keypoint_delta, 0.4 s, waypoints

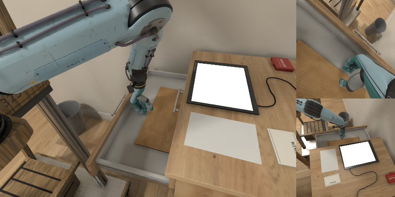R -24 598 617, 60 79 -17, -76 62 21, 31, tips 15 24 124, 21 70 126, 4 70 125, -12 70 122, -27 72 110. Camera 1290, -2 65 76, 100 3 0

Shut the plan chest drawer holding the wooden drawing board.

R496491505500501500507496498t500500500i500497499m500499500r500498500l500500500
